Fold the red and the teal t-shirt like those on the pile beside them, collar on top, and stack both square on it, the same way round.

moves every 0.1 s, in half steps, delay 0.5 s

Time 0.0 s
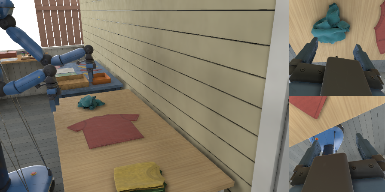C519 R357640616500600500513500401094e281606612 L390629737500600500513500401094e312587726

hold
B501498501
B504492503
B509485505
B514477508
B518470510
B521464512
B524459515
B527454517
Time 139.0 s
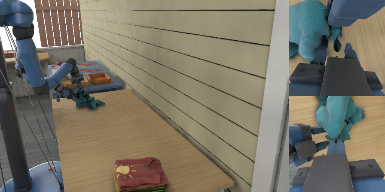C519 R371646723516596522590477537004e327616643 L369667720576564511514500401045e253611744

hold
hold
hold
hold
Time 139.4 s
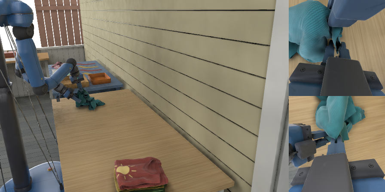C519 R371646723516596522590477537004e327616643 L369667720576564511514500401006e253611744

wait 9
R499498498502500499540
R502494495503500501540
R505486490505500502540
R509480484511498502540
R511476479517498504540
R513476473517498506500
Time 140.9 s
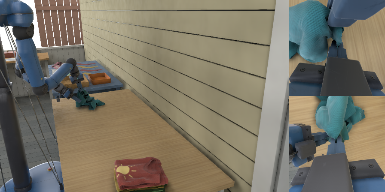C519 R371646723516596522590477537004e327616643 L369667720576564511514500401005e253611744

R517478472516498507500
R520480473513498506500
R520480473512498504500
R520480473510500505500
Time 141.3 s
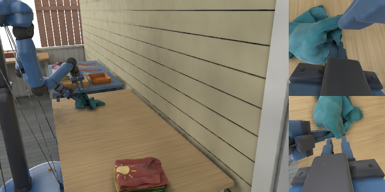C519 R373642719513594530590476536039e326616639 L369667720576564511514500401005e253611744

R517480472510500505500
R515484477508498503500
R511490485505498502500
R506494493
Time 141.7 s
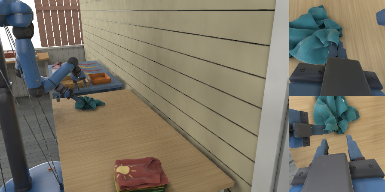C519 R377637713509591541590476535050e324616635 L369667720576564511514500401005e253611744

hold
R500500500
hold
hold
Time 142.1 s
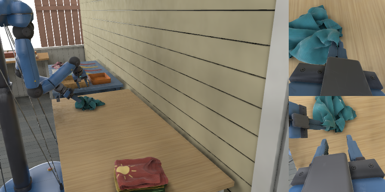C519 R380634708506588546591476534050e323616633 L369667720576564511514500401005e253611744

hold
hold
R508496486504506500520 L499498503
R515492473511510500500 L500492506499498498500
R522488462516514502500 L504476511
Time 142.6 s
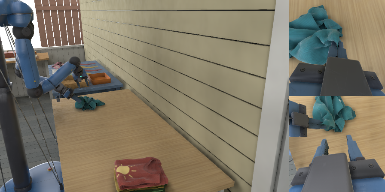C519 R380634708505588546591476534050e323616633 L369667720576564511514500401005e253611744

R529484452520518501500 L510458515501500497500
R529480452522520500500 L516442519500500496500
R525478460522520502500 L519432522500500494500
R521478470523516504500 L525428525501500491500
R517480478522514507500 L527428526502500489500
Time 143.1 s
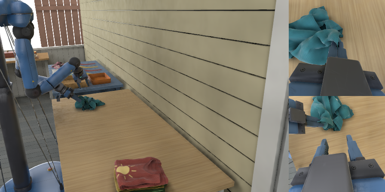C519 R384632702508585552593475526050e319616631 L369665721576564512515500401005e252611744

R515480483519512505500 L531426524502500489500
R511482485517510506500 L533424524502498489500
R510484487517508506500 L533422524503498490500
R509484490515508505500 L533422524503500490500
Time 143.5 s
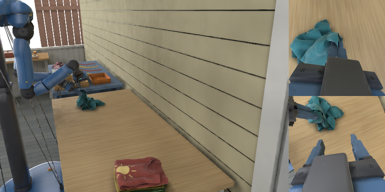C519 R389627693515575565596474508070e313616629 L373650726579560512515499401005e250611740

R507484491514508503500 L533420524501500491500
R506484493515508505500 L532420522501500491500
R507486495515508505500 L531422520501500491500
R506486498512508504500 L529422519501500491500
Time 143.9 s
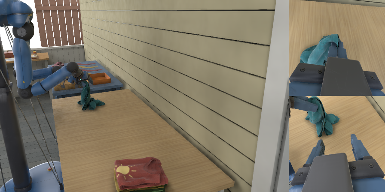C519 R392624690517567573597478498070e311616629 L380636731583554513515500401005e252612737

R504486499512508504500 L526418518502500489500
R504486500515508505500 L526416518503500486500
R503488501514508503500 L524416517502500484500
R503488501511506502500 L523414515502500484500
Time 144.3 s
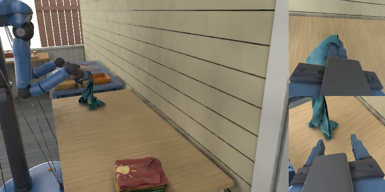C519 R394620688520557579598483488070e309616630 L388616736587548513515499401005e261614733

R503488501510506503500 L523414515502498484500
R503490501510508505500 L522414513502498484500
R503490501512508504500 L520414512504500483500
R503490501511506502500 L518414512502500484500
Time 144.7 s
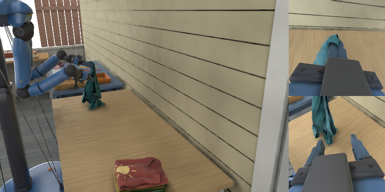C519 R395617688523550584597487481070e306615630 L394597740591538513515499401005e271616732

R503490501510506503500 L518414512502500484500
R503490501510506503500 L517414511502500484500
R503490501510506503500 L517412511502500484500
R503490501510506503500 L519412510503500486500
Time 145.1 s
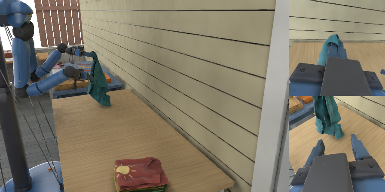C519 R395614689527543586596492474070e304615630 L398578743595527515515500401005e284616732

R503492501510506503500 L518412508503500486500
R503494501510506503500 L514416509501500487500
R503494501507504502500 L511432506502500489500
R500494500504504500500 L506452504501500491500
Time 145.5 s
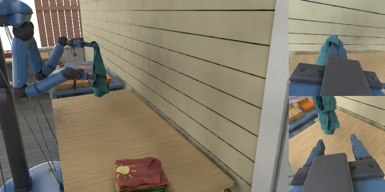C519 R396613689529538588595495470070e303615631 L402561745598516515515499401005e294615733

R500496500 L503476503
hold
hold
hold
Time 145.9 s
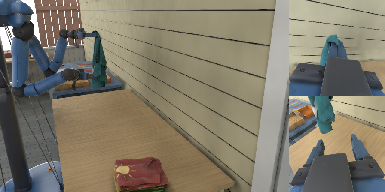C519 R396611689532532589594500466070e301614630 L406542748599506515515500401005e311611735

hold
hold
hold
hold
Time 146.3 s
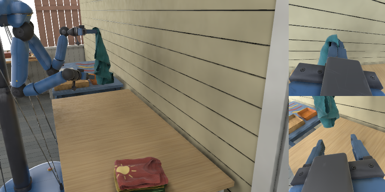C519 R397610689534531589593500464070e300614630 L406538748599503515515499401005e316609736

hold
hold
hold
hold
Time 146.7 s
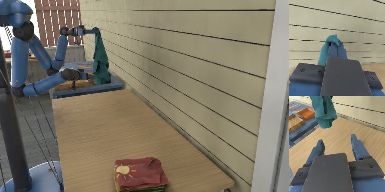C519 R397611689534531589593500464070e300614630 L406538748599503515515499401005e316609736

hold
hold
hold
hold
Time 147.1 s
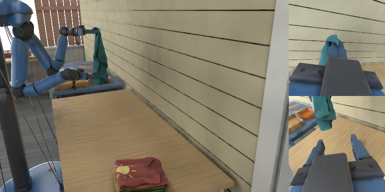C519 R397611689534531589593500464070e300614630 L406538748599503515515499401005e316609736

hold
hold
hold
hold
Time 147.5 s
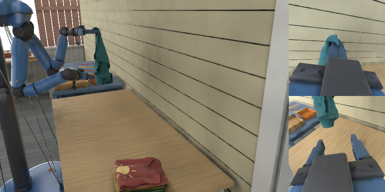C519 R397611689534531589593500464070e300614630 L406538748599503515515499401005e316609736

hold
hold
hold
hold
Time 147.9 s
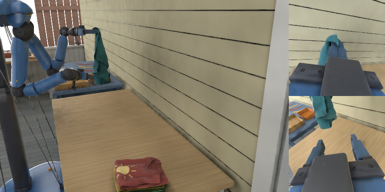C519 R397611689534531589593500464070e300614630 L406538748599503515515499401005e316609736

hold
hold
hold
hold
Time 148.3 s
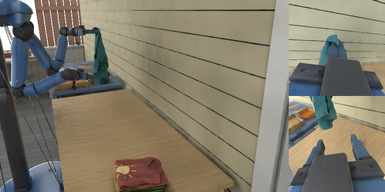C519 R397611689534531589593500464070e300614630 L406538748599503515515499401005e316609736

hold
hold
hold
hold
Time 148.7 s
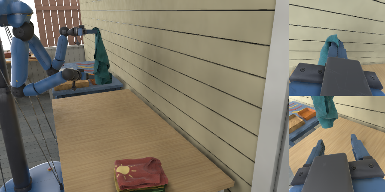C519 R397611689534531589593500464070e300614630 L406538748599503515515499401005e316609736

hold
hold
hold
hold
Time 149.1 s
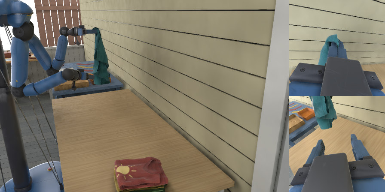C519 R397611689534531589593500464070e300614630 L406538748599503515515499401005e316609736

hold
hold
hold
hold
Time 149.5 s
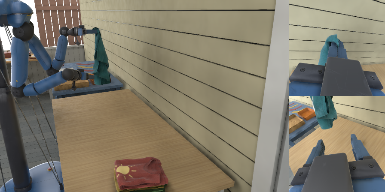C519 R397611689534531589593500464070e300614630 L406538748599503515515499401005e316609736

hold
hold
hold
hold
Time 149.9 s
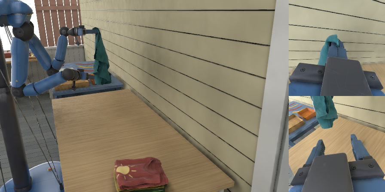C519 R397611689534531589593500464070e300614630 L406538748599503515515499401005e316609736

hold
hold
hold
hold
hold
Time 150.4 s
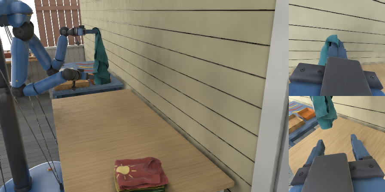C519 R397611689534531589593500464070e300614630 L406538748599503515515499401005e316609736

L497508499501500502500
L495520498
L495532498500500504500
L492540497500500504500
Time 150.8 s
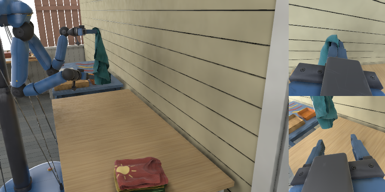C519 R397611689534531589593500464070e300614630 L406538748599503515515499401005e316609736

L492542497500500504500
L492544497498500507500
L492544497498500507500
L494544496500500506500
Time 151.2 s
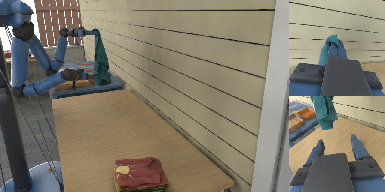C519 R397611689534531589593500464070e300614630 L406543748599506515515500401005e312611735

L494544496500500506500
L492544497498500507500
L492542497
L493542498500500504500
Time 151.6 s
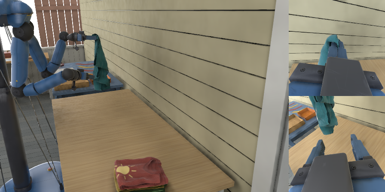C519 R397610689534531589593500464070e300614630 L404552747598510515515500401005e303614734

L493534498500500504500
L495524498500500504500
L499512498
hold
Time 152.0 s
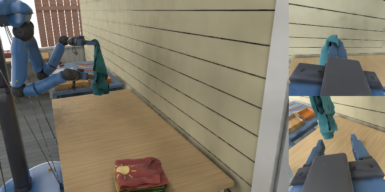C519 R397611689534531589593500464070e300614630 L403562746598515515515500401005e294615733

hold
hold
hold
hold
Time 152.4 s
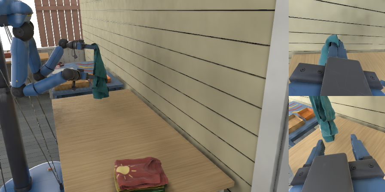C519 R396610689534531589593500464070e300614630 L402568746597518515515500401005e290616733

hold
hold
hold
hold
hold
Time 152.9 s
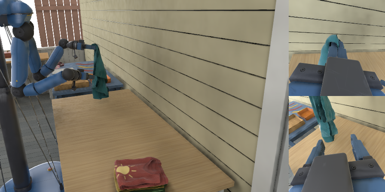C519 R397611689534531589593500464070e300614630 L402568746597518515515500401005e290616733

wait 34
R499500503500500500485
R498500511502500499500
R495502521506502498500
R494502534507502497500
R494504545509502496500
R494504550509504496500
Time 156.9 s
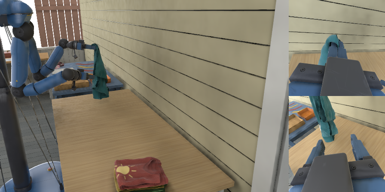C519 R396611689534531589593500464070e300614630 L402568746597518515515500401005e290616733

R494504550511504496500
R494504550510504494500
R494504550509504495500
R494504550509502496500
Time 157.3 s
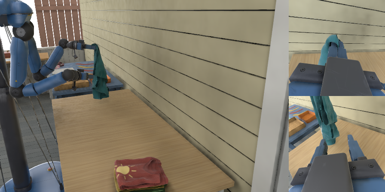C519 R396611695535527590593500464055e299614628 L402568746597518515515500401005e290616733

R493502548509502496500
R494502539507502497500
R496502527506502498500
R498500511504502499500
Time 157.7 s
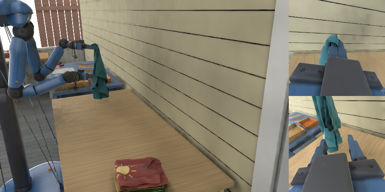C519 R394612707539518590592500461055e299613623 L402568746597518515515500401005e290616733

R499500503
hold
hold
hold
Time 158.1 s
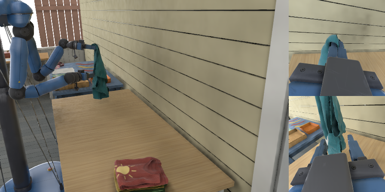C519 R393613717541511591591500459055e303614620 L402568746597518515515500401005e290616733

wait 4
R503500507500500500491
R508502516
R512502525
R514502531
R517504532
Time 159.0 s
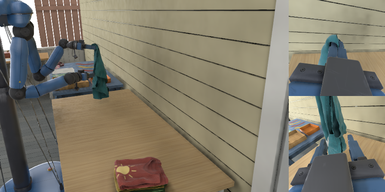C519 R393613718541510590591500459055e303614620 L402568746597518515515500401005e290616733

R518502534
R518504534
R515504533
R512502525
